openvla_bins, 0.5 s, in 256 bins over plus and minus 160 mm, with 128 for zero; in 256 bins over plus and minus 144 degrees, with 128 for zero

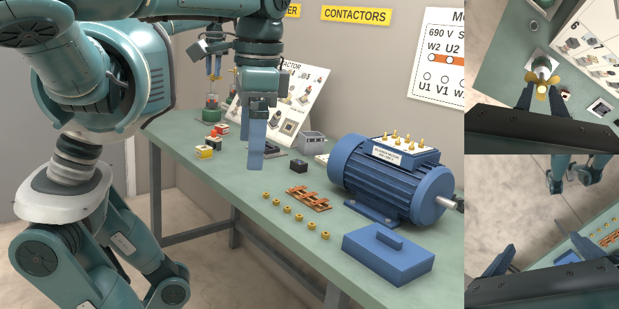R 27 -13 592, -5 93 36, -6 -36 93, 110. L -75 -323 1569, -5 93 35, 82 24 -52, 31. Base. Camera 1264, 5 -93 -36

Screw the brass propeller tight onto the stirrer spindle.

128 128 128 128 128 128 255 128 126 128 131 77 109 71 128 128 128
